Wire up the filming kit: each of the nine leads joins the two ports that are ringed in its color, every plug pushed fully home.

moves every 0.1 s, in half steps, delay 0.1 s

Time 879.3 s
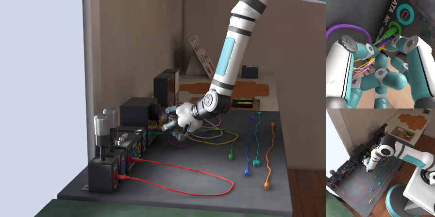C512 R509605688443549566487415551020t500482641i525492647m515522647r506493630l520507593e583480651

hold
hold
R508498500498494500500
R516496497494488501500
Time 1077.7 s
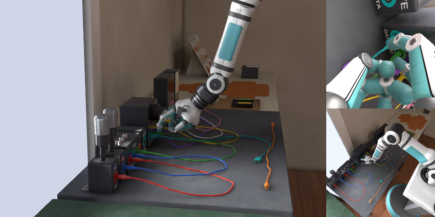C512 R504611682433572516496475597029t500516621i529491647m518525647r517488600l523508578e586471668

R492520501
R496512503
hold
hold
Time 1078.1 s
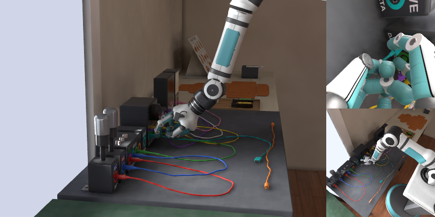C512 R503614682433572516496475597029t500517621i529491647m518525647r517488600l523508578e585475668

hold
Ri490503501m494492501
hold
Ri490503501m494492501
Ri490503499m494491499
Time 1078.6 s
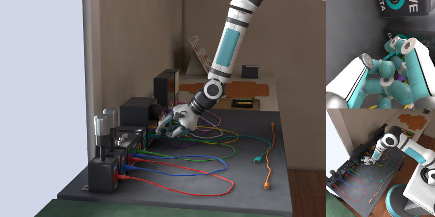C512 R503614682433572516496475597024t500517621i521493648m513519649r517488600l523508577e585475668

Ri488505498m493488497
Ri487506496m493486495
Ri492503497m495492496
Ri493504495m497493495
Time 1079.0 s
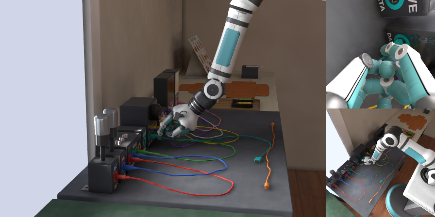C512 R503614682432572516496475597018t500517621i513495648m507511647r517488600l523508577e585475668

Ri495505495m499494495
Ri498506496m502495496
Ri499506496m504496498
Ri499507496m506497499
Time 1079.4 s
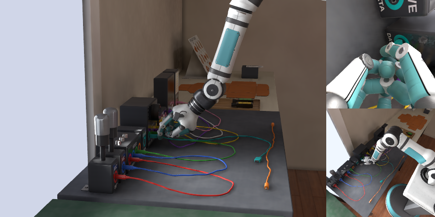C512 R503614682433572516496475597018t500517620i513495646m507511645r517488600l523508577e585475668

R504498501500500502500m506497501
R498498502497500507500
R492500501494498509500
R488500502496498511500
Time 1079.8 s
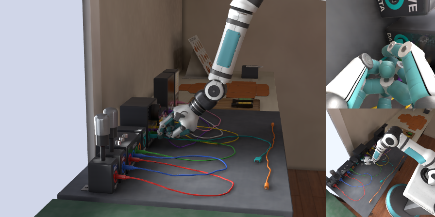C512 R503614682431571514496477597019t500517621i515496645m509511646r517488600l523508577e585475668

R487500505500500510500i499500502m500501502
R483498505501500508500i496502501m501502503
R480498504501500506500i494505500m504503504
R481496506i498507501m509502505
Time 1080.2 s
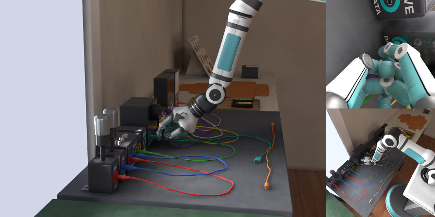C512 R501615682427567514497477597017t500517620i509494645m503511645r517488599l523508577e584478669

R481498506i505508503m516503506
Ri513510505m524504507
hold
R481498506
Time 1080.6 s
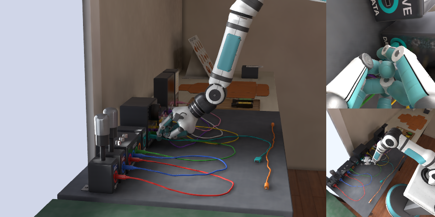C512 R501615682427566514497477597018t500517620i508495646m503512646r517488599l523508577e584478669

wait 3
R479494506
hold
R478492504
hold
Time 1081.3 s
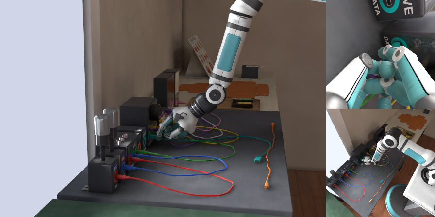C512 R501614682427567514497477597018t500517620i508495646m503512646r517488599l523508577e584478669

R477490506
hold
hold
hold
R479490506
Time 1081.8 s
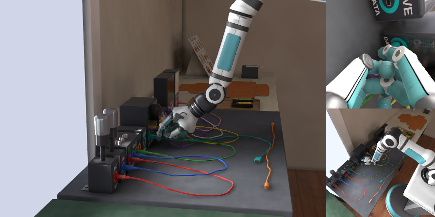C512 R501614682427567514497477597018t500518620i508495646m503512646r517488599l523508577e584478669

hold
R480490504
hold
hold
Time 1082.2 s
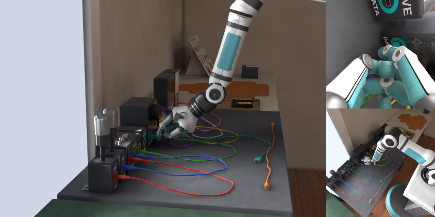C512 R501614682427567514497477597018t500518620i509495646m503512646r517487599l523508577e584478669

hold
R487494505
R493496503
R496496503
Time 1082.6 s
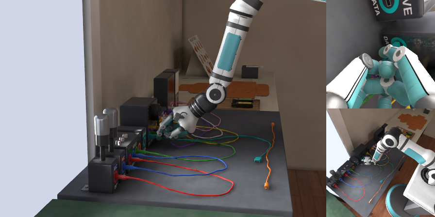C512 R501614681427567514498477597019t500518620i511496648m506513648r517487599l523508577e584478669

R500496502
hold
R494494503
Ri500495498m497496495
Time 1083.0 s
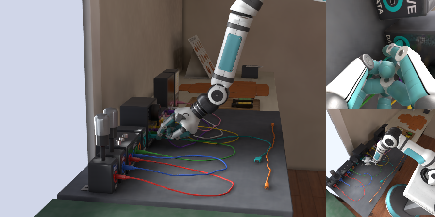C512 R502615681427566514497477597022t500518620i516498649m511514649r517487599l523508577e584478669

Ri503492499
Ri509494500m506508500
Ri513499501m509507500
Ri518503503m512509502
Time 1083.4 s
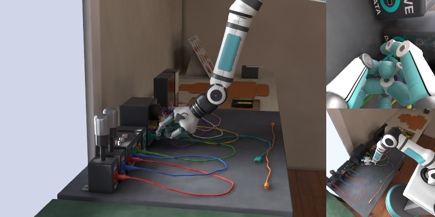C512 R501615682426566514497477597021t500518620i518491648m508515645r517487599l523508577e584478669

Ri522505503m518512505
Ri519506504m521514507
Ri505503503m521512506
Ri491499500m520510505
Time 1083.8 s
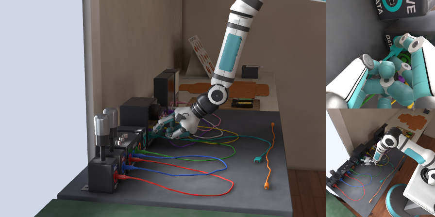C512 R503615681426566514498477597027t500518620i542497652m514520646r517487599l523508577e584478669

Ri485497498m519508504
Rm517506504
Ri487498497m515503504
Ri485500496m514501504
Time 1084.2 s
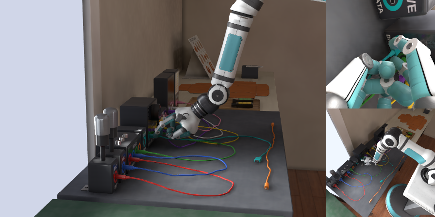C512 R503615681427566514498477597027t500518620i530493651m515520646r517487599l523508577e584478669

Ri484502496m512499504
Ri490504497m512499504
R494494499i501505500
R500484498i511502503m514503505
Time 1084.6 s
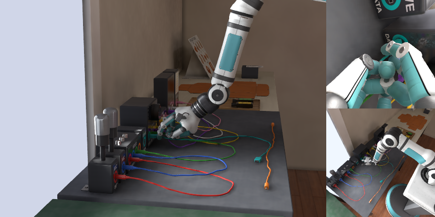C512 R503614682426566514498477597025t500518620i516494648m514517647r517487598l523508577e584477669

R508472499i519502504m516507505
R516464507499500494500i515499503m516514506
R522470518498500488500i508497501m503511502
R518474521497500486500i500496498m494504498
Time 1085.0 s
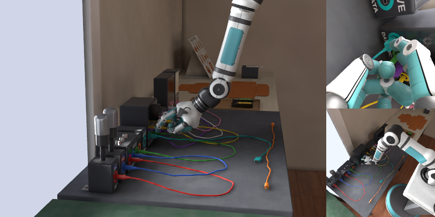C512 R505609683429569514497477597037t500518619i532495651m529527653r517487598l523508577e587470670

R514482518498500488500i498496497m493502497
R508490511i498497497m494499497
Ri499498498m496498497
R502498502500500498500m497497497
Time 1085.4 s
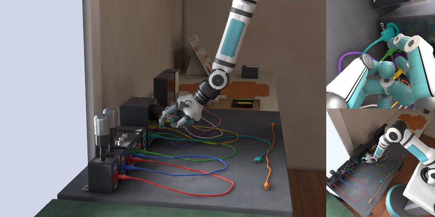C512 R507607685433573513496479598033t500518620i529491648m520527649r518487598l523508576e588467671

Ri500500499
Ri500500499
Rt500497506i506498499m503505499r494498510
Rt500478522r491501515
Rt500482513r491502515
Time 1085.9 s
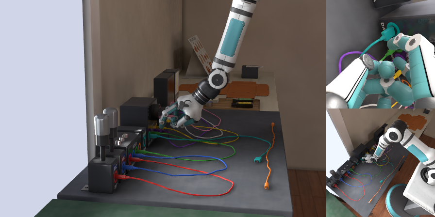C512 R507607685433573513496479598031t500516624i531490647m519527647r517487603l523507579e588467671

Rt500482508r493503513
Rt500482505r497502509
Rt500483506r499502507
Rr499502507
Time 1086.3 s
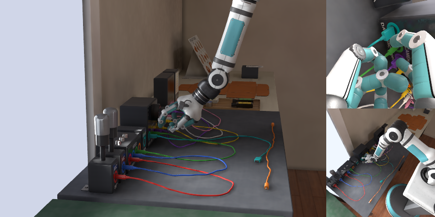C512 R507607685433573513496479598022t500493638i535489646m521529646r508489619l521507591e588467671

Rt500493503r498502507
Rt500492505r498502507
Rr498502505
hold
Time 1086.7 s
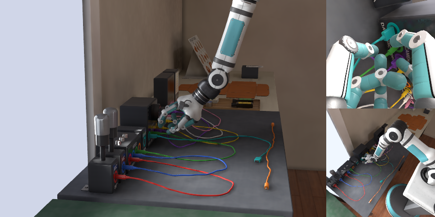C512 R507607685433573513496479598029t500478645i535489646m521530646r505492629l520507593e588467671

hold
hold
R515496495500494500500
R531496490500486500500
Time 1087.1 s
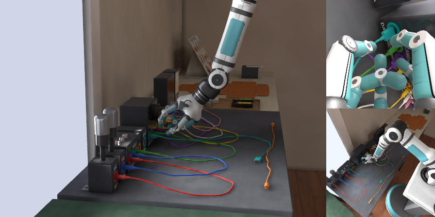C512 R507607685433573513495479598030t500476646i535489646m521530646r505493631l520507593e588467671

R546496487500478500500
R562496482498472500500
R571496478498468500500
R575494476500464498500
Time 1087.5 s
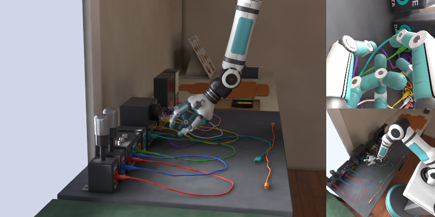C512 R520606680432573498475479594030t500476646i535489646m521530646r505493631l520507593e591462675

R577496475500462498500
R574496474500462498500
R574498474500464498500
R575498476500464498500
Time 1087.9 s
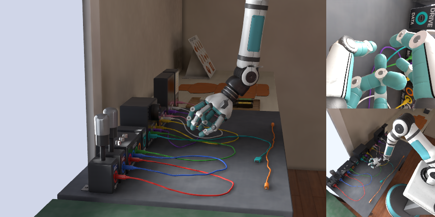C512 R536605674436575480450479584030t500476646i535489646m521530646r505493631l520507593e595458681

R573498476500462498500
R572500474500462498500
R572502472500464500500
R572502474500464500500
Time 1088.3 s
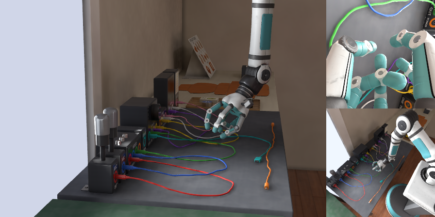C512 R550606668444575466431479569030t500476646i535489646m521530646r505493631l520507593e597457685

R572502474500464498500
R570504473500464498500
R570506471502462498500
R568506471502462498500
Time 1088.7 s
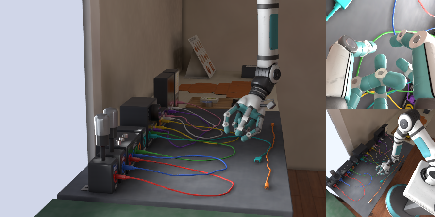C512 R568607661457576451413480545030t500476646i535489646m521530646r505493631l520507593e599457690

R566504473500466500500
R559504477500470500500
R547504481500476498500
R532502486500482498500
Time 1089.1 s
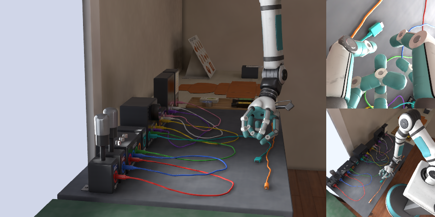C512 R580608655470576443405480524030t500476646i535489646m521530646r505493631l520507593e599458692

R517500493
hold
hold
hold
Rt500518498r505493488
